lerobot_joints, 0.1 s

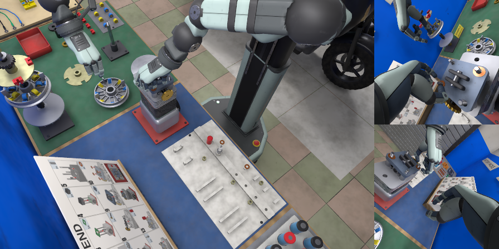R joints 116 11 33 50 -6 -68 -78, 615 -78 295, -1 0 -100, 0 100 0, 11, tips 13 23 105, 13 56 106, 5 37 63, -8 33 56. L joints 128 18 59 111 49 8 -18, 506 28 253, 0 0 -100, -94 34 0, 15, tips 14 -20 91, 14 -59 91, 5 -37 61, -8 -34 54. Torso joints 826. Base. Camera 723 452 880, -31 -37 -88, -80 59 4
{"right_j1.pos": 116.5, "right_j2.pos": 10.8, "right_j3.pos": 33.4, "right_j4.pos": 50.0, "right_j5.pos": -6.1, "right_j6.pos": -67.6, "right_j7.pos": -78.4, "right_grip.pos": 13, "right_thumb_x.pos": 12.8, "right_thumb_y.pos": 23.0, "right_thumb_z.pos": 104.5, "right_index_x.pos": 12.6, "right_index_y.pos": 55.7, "right_index_z.pos": 105.8, "right_middle_x.pos": 5.3, "right_middle_y.pos": 36.6, "right_middle_z.pos": 62.7, "right_ring_x.pos": -8.4, "right_ring_y.pos": 33.4, "right_ring_z.pos": 55.9, "left_j1.pos": 127.8, "left_j2.pos": 18.1, "left_j3.pos": 59.0, "left_j4.pos": 111.0, "left_j5.pos": 48.7, "left_j6.pos": 8.2, "left_j7.pos": -17.7, "left_grip.pos": 18, "left_thumb_x.pos": 14.2, "left_thumb_y.pos": -20.2, "left_thumb_z.pos": 90.6, "left_index_x.pos": 14.1, "left_index_y.pos": -58.6, "left_index_z.pos": 91.4, "left_middle_x.pos": 5.2, "left_middle_y.pos": -36.6, "left_middle_z.pos": 61.3, "left_ring_x.pos": -8.4, "left_ring_y.pos": -33.7, "left_ring_z.pos": 54.4, "t1.pos": 825.7, "forward.pos": 0.0, "left.pos": 0.0, "turn_left.pos": 0.0}

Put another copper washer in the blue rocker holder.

{"right_j1.pos": 116.5, "right_j2.pos": 10.8, "right_j3.pos": 33.4, "right_j4.pos": 50.0, "right_j5.pos": -6.1, "right_j6.pos": -67.6, "right_j7.pos": -78.4, "right_grip.pos": 13, "right_thumb_x.pos": 12.9, "right_thumb_y.pos": 22.7, "right_thumb_z.pos": 104.9, "right_index_x.pos": 12.4, "right_index_y.pos": 55.8, "right_index_z.pos": 105.8, "right_middle_x.pos": 5.3, "right_middle_y.pos": 37.4, "right_middle_z.pos": 62.2, "right_ring_x.pos": -8.4, "right_ring_y.pos": 33.4, "right_ring_z.pos": 55.3, "left_j1.pos": 130.3, "left_j2.pos": 19.0, "left_j3.pos": 59.9, "left_j4.pos": 110.9, "left_j5.pos": 49.5, "left_j6.pos": 5.2, "left_j7.pos": -18.2, "left_grip.pos": 18, "left_thumb_x.pos": 14.3, "left_thumb_y.pos": -19.7, "left_thumb_z.pos": 90.6, "left_index_x.pos": 14.0, "left_index_y.pos": -58.6, "left_index_z.pos": 91.3, "left_middle_x.pos": 5.2, "left_middle_y.pos": -36.6, "left_middle_z.pos": 62.0, "left_ring_x.pos": -8.4, "left_ring_y.pos": -33.5, "left_ring_z.pos": 55.0, "t1.pos": 825.7, "forward.pos": 0.0, "left.pos": -0.2, "turn_left.pos": 0.0}
